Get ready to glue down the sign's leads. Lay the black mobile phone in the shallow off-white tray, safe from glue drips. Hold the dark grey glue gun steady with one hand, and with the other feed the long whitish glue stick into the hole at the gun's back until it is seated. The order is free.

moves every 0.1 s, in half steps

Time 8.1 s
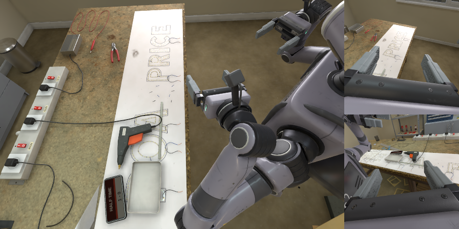C563 R576611379415519450450504586094e644667423 L517594328475530592597512522094e505633239

hold
L492506495
L481516488497500499500
L462532476496498498500
L444548463494498497500
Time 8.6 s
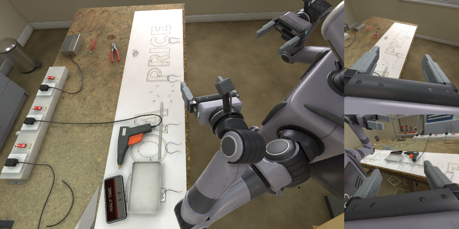C563 R576611379415519450450504586094e644667423 L511599324475532591597512522094e504641243

L431560454492498495500
L423568448491496493500
L420570447490496494500e541574503
L419572445490496494500e548556479
L419570445490496494500e550540463
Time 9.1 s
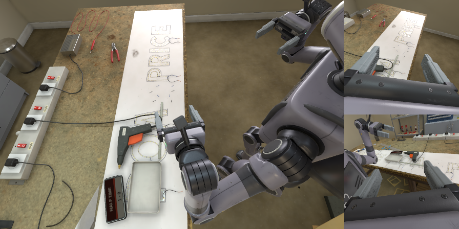C563 R576611379415519450450504586094e644667423 L491616311475540588597509524094e513663248

L421570444491496496500e545530466
L422568446491496496500e540518462
L422568446491496496500e530512473
L420566447491496496500
L420568447491496496500
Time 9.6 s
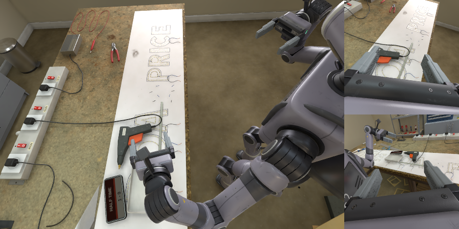C563 R576611379415519450450504586094e644667423 L471634297475547584597507525094e522668241

L422570446490496494500
L423568448490496494500
L423566448491496496500
L422566446491496496500
L422566446491496496500
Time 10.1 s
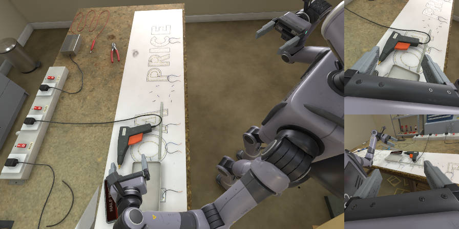C563 R576611379415519450450504586094e644668423 L450651283475555580596504527094e522666238

L423568448491496496500
L421566449491496496500
L420566447490496494500
L424564450491496496500e458450511
L430566453492496498500e453450523
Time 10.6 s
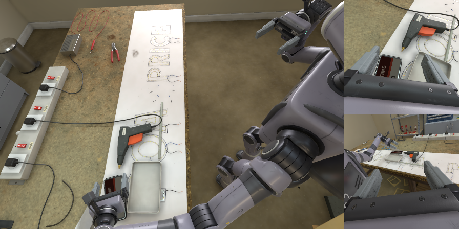C563 R576611379415519450450504586094e644668423 L430669269476562575596502529094e514655238

L444566463494496497500
L463562473495496499500
L480552486
L490538494
L496520500
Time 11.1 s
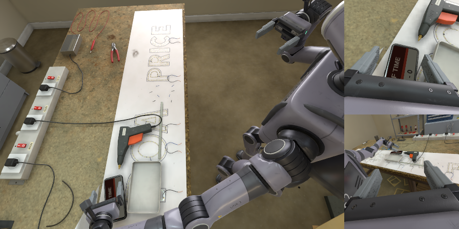C563 R576611379415519450450504586094e644667423 L423683265475564573595502531094e507648243

L498508501
hold
L500500500499500498500
hold
hold
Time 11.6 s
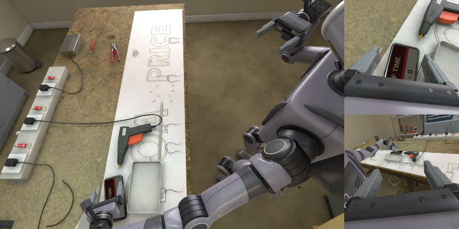C563 R576611379415519450450504586094e644667423 L423683265476564572595501531094e506647244

hold
L500502500
L503506501500502500500
L505510501
L505512501500502500500
L505512501500502500500
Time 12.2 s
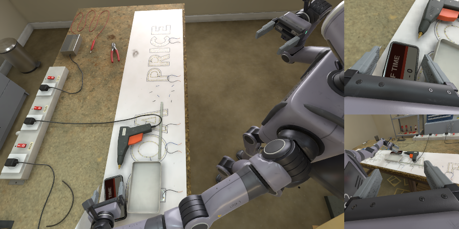C563 R576611379415519450450504586094e644667423 L424685265477565573596502529094e507648244

L505510501502504499500
L505510501
L504510500500502500500
L504512500
L503512501
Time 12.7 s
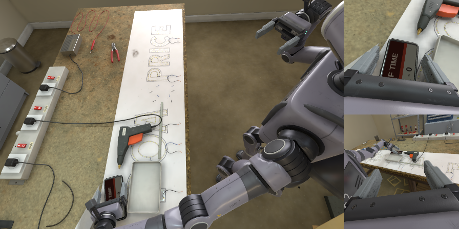C563 R576611379415519450450504586094e644667423 L425688265478564573596501528094e507649244

L501512502
L500512500
L500512500
L500512500
L500512500
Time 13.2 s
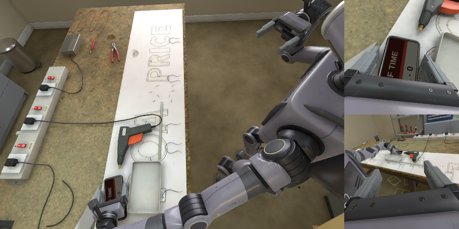C563 R576611379415519450450504586094e644667423 L425691265478564573596501528094e506649245

L500512500
L500512500
L500500500
hold
hold
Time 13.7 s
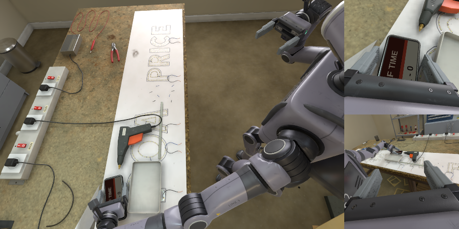C563 R576611379415519450450504586094e644668423 L425692265478564574596501528094e506649245

hold
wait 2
L499500498
L499500498500502500460
L500500500500502500460
L500500500500500500460
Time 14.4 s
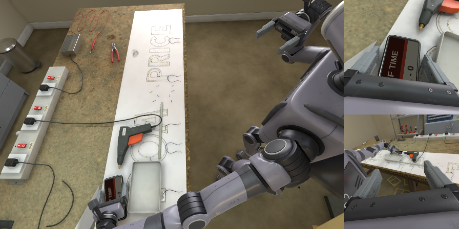C563 R576611379415519450450504586094e644667423 L425692265479564574596501527094e505648246

hold
L498500501500500500460
L498500501500500500490
L500500500500500500490
L500500500500500500490
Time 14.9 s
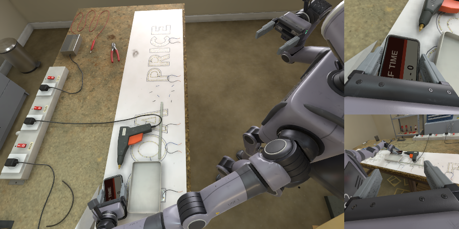C563 R576611379415519450450504586094e644667423 L425692265479564574596501527081e505648246

hold
L500500500
hold
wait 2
L500490500
L502478499
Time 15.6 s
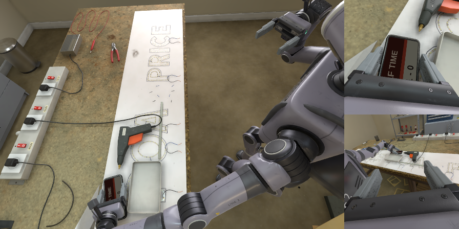C563 R576611379415519450450504586094e644667423 L425691265479564574596501527081e506648246

L505460501500504500500
L518452508500508500500
L542456517500512500500e536536470
L568470525500516500500
L590484531500520500500
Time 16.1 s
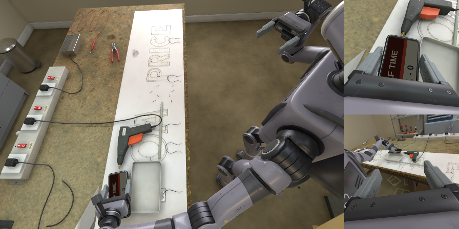C563 R576611379415519450450504586094e644668423 L436681269486565575598501518081e513655239

L602490535502524499500
L601498533502524499500
L587506530502520499500e551548496
L560520523502514499500
L536528514500508500500
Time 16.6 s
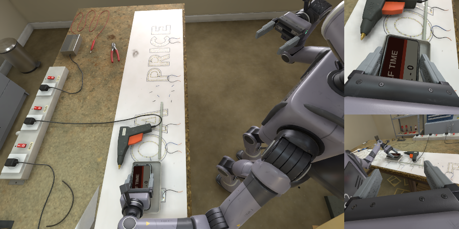C563 R576611379415519450450504586094e644667423 L457684276498565576600501502081e527668235

L515526505500504500500
L504520502
L498512501
L500504500
hold
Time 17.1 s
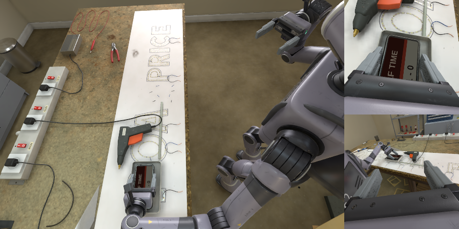C563 R576611379415519450450504586094e644667423 L458687277499564576600501501081e529669235

hold
hold
L502502499
L504506495
L506508494
L504510495
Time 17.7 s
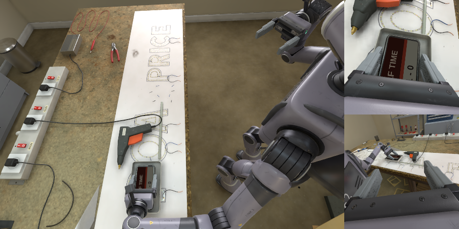C563 R576611379415519450450504586094e644667423 L459689276499564577600501501081e530670235

L502510499
L500512500
L500510500
L500498500
hold
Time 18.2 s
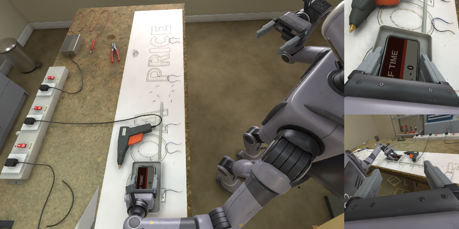C563 R576611379415519450450504586094e644667423 L459690276499564576600500501081e530670235

hold
hold
hold
hold
L500500500500500500510
L500500500500500500509
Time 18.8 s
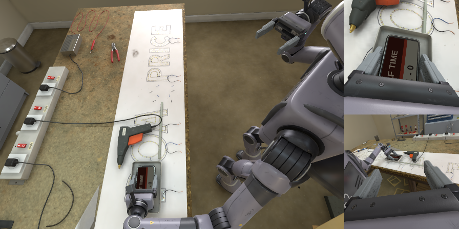C563 R576611379415519450450504586094e644667423 L459690276499564576600501501081e530670235

hold
hold
hold
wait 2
L500498500
L500492500
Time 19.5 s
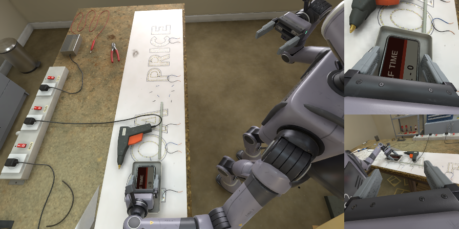C563 R576611379415519450450504586094e644667423 L459690276499564576600500501090e530670235

L500478500
L501464502500500500460e496486489
L506454515498500501460e497486488
L514450531498500501471
L525462558496500500500
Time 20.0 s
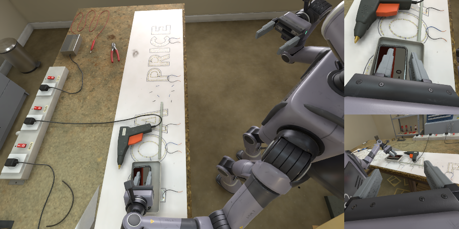C563 R576611379415519450450504586094e644667423 L461680279499565576600501501032e530668233

L535476579493502500500
L539488591492502498500
L540496588492500498500
L531512568
L521526548497500499500
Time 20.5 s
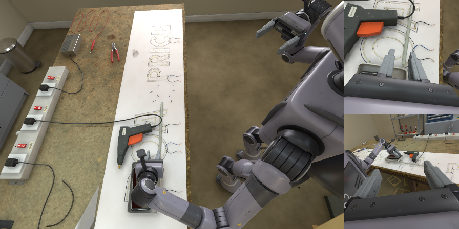C563 R576611379415519450450504586094e644667423 L470678300500570571600500500032e530670235

L511532523
L504526507
L500516500
hold
hold
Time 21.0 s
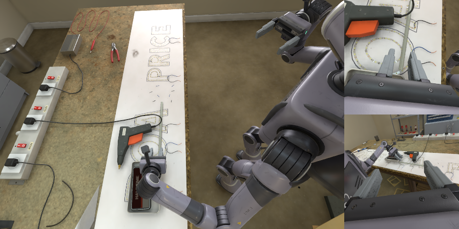C563 R576611379415519450450504586094e644667423 L472683303500571571600500500032e532672236

hold
L500502500500500500492
L502506503
L504508507500502500500e502508508
L504508507
L502508508
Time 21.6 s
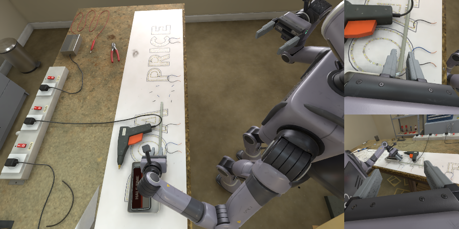C563 R576611379415519450450504586094e644667423 L472685304501571571600500499024e532673237

L502510508
L504508507500502500500
L504508507
L504508507
L504510507
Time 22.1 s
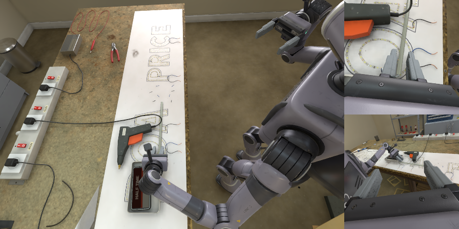C563 R576611379415519450450504586094e644667423 L473687306501571571600500498024e533674238

L504510507500502500500
L501510506
L501508506
L500510504
L502512503
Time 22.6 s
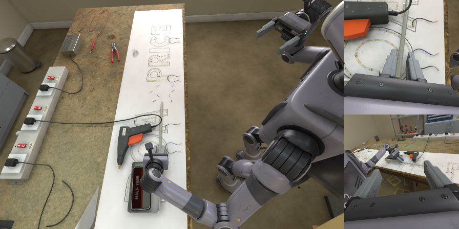C563 R576611379415519450450504586094e644667423 L474690307502571571600500497024e533675238

L499512503
L501512502
L500512500
L500512500
L500512500
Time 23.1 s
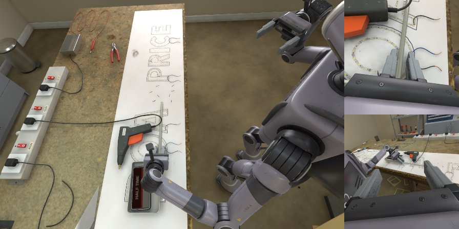C563 R576611379415519450450504586094e644667423 L474692308502570571600500497024e534676238

L500500500
hold
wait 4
L498500501500500500476
hold
hold
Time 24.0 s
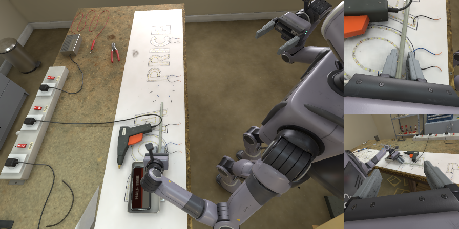C563 R576611379415519450450504586094e644667423 L474692308502571571600500497024e534676238

hold
hold
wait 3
R493508500502498499460 L507500500500504500500
R481518499502496496460 L513496499500508500500
R468532500506494494460 L523490500500514500500
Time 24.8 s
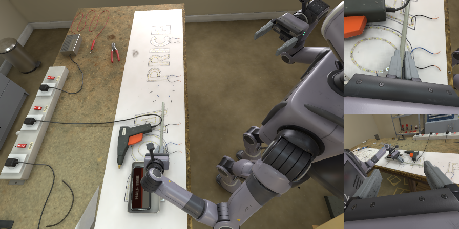C563 R574612378416520449449504586094e643668422 L475692308504571571600500495010e534675238

R456546500509490492500 L533482504500522500500
R449554500512488488460 L542472517500526500500
R445556502512488488481 L547468533500524500500
R445558502512488488500 L550466557500522500500
R445560502512488488500 L552466576502520499500e471500529
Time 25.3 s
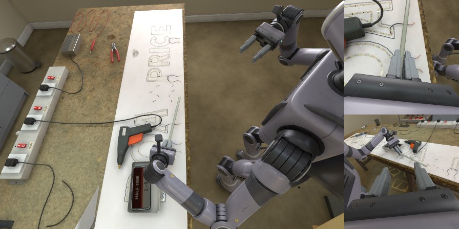C563 R561626379424533443440501580043e640670420 L486685314518571568597500475010e531673238

R444558503512488488500 L552468588502518499500e465502539
R444556503512488488500 L553470590502518499500e465502546
R444556500512488488500 L551470591500518500500e461500553
R445558502512488488500 L552472592502518499500e462502562
R445558502512488488500 L553476594502518499500e467506570
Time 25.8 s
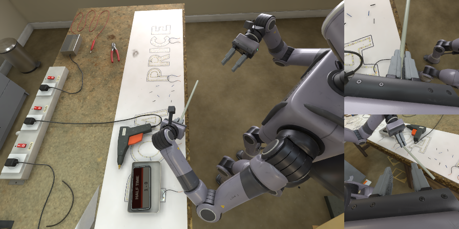C563 R546642379436547439431500573042e632668418 L500677338529571564591500459010e521673251

R444558503512488488500 L553482594502518499500e472506579
R444558503513488490500 L553486594502518499500e478506585
R445558502513488490500 L553488594502518499500e483506589
R448554503512490488500 L551490591502516499500e489502588
R454548504510492489500 L547490579500516500500e494498580
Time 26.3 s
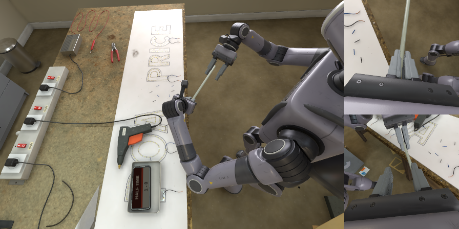C563 R531657379448560438423500564042e621664415 L514674362540571558583500444010e515674273

R464536502508494493500 L535492560500512500500
R476524503507496496500 L523496540503506501500
R488512500503498498500 L511498519503502501500
hold
hold
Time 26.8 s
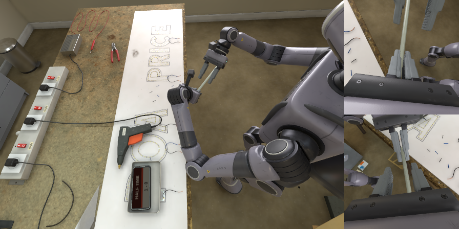C563 R526663380453564439421500561042e616661414 L519672371542571556580501439010e514674283

L500500500
R498500501
R498506501500498500500
R497514502
R495526503500498500500
R493536504500498500500
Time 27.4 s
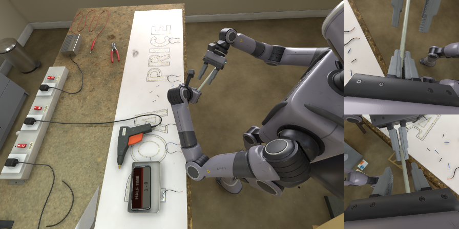C563 R525666380454564439420500560042e616662413 L519672371542571556580501439010e514674283

R496538505500496500500
R497536502
R498528501
R500518500
hold
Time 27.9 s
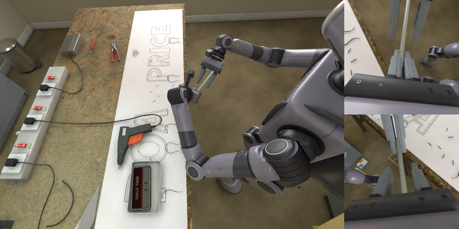C563 R524674381455564438419500559042e617664412 L519672371542571556580501439010e514674283

hold
R500500500500500500460
R500500500500500500460
R500500500500500500460
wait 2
R500500500500500500484
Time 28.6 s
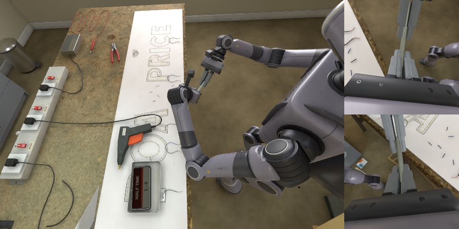C563 R524674381455564438419500559010e617664412 L519672371542571556580501439010e514674283

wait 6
L500500500500502500533
hold
hold
hold
hold
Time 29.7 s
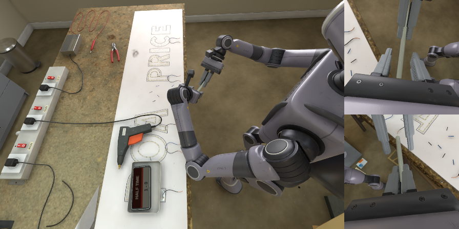C563 R524674381455564438419500559010e617664412 L519672371543571556579501439043e514674283

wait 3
L497498499500498500500
L494492494
L487482487500492500500
L477470476500486500500
L468466473500480500523
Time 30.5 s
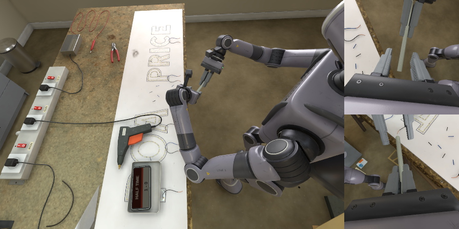C563 R524674381455564438419500559010e617664412 L515668368539571559583501445043e513672281

L463470473502472499500
L464482477502466499500
L465492484500462500500e505508474
L465498488500462500500e508510479
R500498500500502500500 L465498488500462500500e508508479
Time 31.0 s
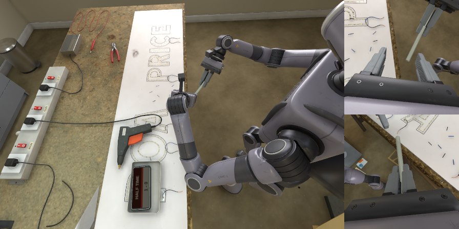C563 R524674381455564438419500559010e617664412 L506665363518570569596500474066e513673273

R499496498497506499500 L464498486500462500500e508506479
R498494497495512499500 L466498485500462500500
R495490496492520498500 L467498487500462500500
R492486495489526497500e511518491 L467498487501462502500
R492486495488528495500 L466498485501462502500
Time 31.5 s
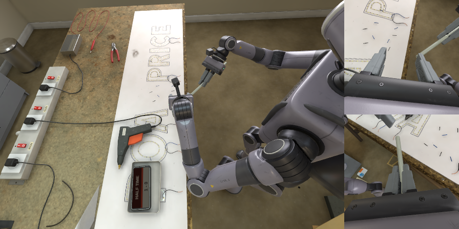C563 R523672380446561442430506571010e619667411 L497664359493570572600501508066e515674269

R494486494488528495500 L468500484500462500500
R494486497488528495500 L467498483500462500500
R494488497487528498500 L468498484500462500500
R492486495487530498500 L467498483500462500500e506508506
R494486494488530495500 L468500484500462500500
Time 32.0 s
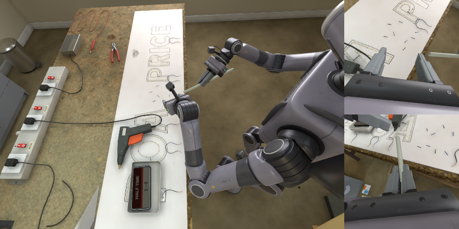C563 R521668378434557451451517586010e622671409 L488663355469569565591500542066e516675268

R494486494488528495500 L467500483501462502500
R494488494488528495500 L467502483501462502500
R495488496486528496500 L468506482500462500500e498498501
R494486497487528498500 L468510482500462500500e487486489
R494486497489530497500 L467512480500462500500e479474480
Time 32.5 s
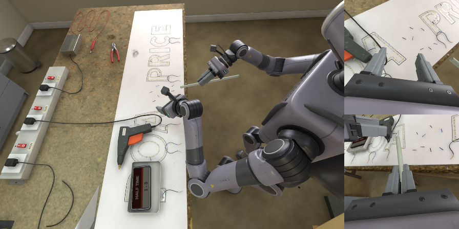C563 R520665377424554463475528593010e622674406 L480665350449569551571500571066e516675268

R494486494488530495500 L466514478501462502500e476470479
R495488496488528495500 L469512479499462503500e475468485
R496488498488528495500 L469514479498460501500e474468492
R496488498488530495500 L469514479500460500500e475468496
R495488496488530495500 L469516479501462502500e477470500
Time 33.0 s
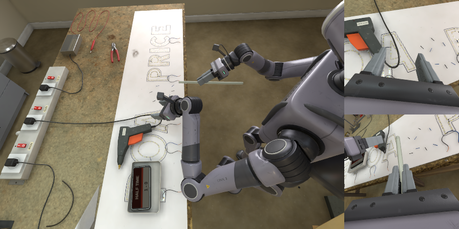C563 R519661376419554479502539592010e620676401 L471669345433568530541501591066e509667265

R495488496488528495500 L469514479501462502500e479472503
R496488498486528496500 L471514478500462500500e480474509
R496488498489528497500 L471514478500462500500e478472510
R496488498489528497500e484494489 L472514480500462500500e478470513
R496490498491522496500e487486505 L473512478501462502500e481470516
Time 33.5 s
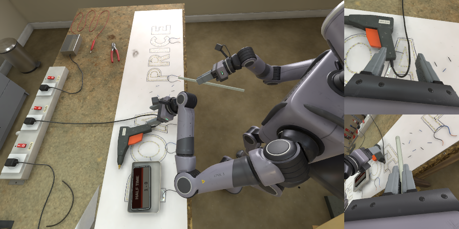C563 R518658376417555494525548584010e616677395 L463672339427568505508500600066e504659267

R499494498494516497500e492486510 L473514478501462502500e483474519
R499498498496510498500 L475514477500464500500e486480520
L476514479500466500500e490486522
R500500500 L481512483500470500500e493490520
L487508489500478500500e495490515
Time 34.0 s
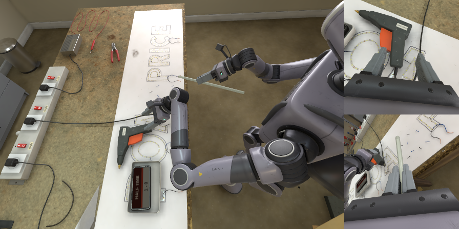C563 R518658375417556497531550581010e614675396 L457676334428567483477500597066e501654272

L494504494500488500500
hold
hold
hold
L499510498
L498520497500502500500e498494489
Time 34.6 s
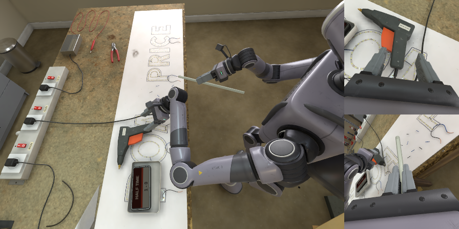C563 R518658375417556497531550581010e614675396 L457677333428567480474500597066e500654273

L499536494500504500500e497490483
L499544494e496490481
L500550496500504500500e496492486
L499544498e498492492
L499532498e498494497
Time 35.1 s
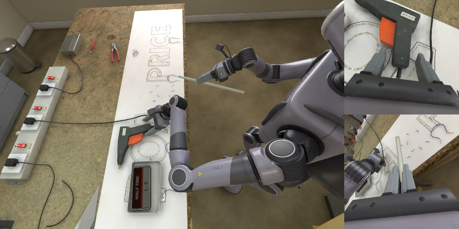C563 R518658375417556497531550581010e614675396 L456689332428567482477500597066e500651269

L500520500e497494499
L500510500
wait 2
L500500500500500500460
L500500500500500500460
L500500500500500500460
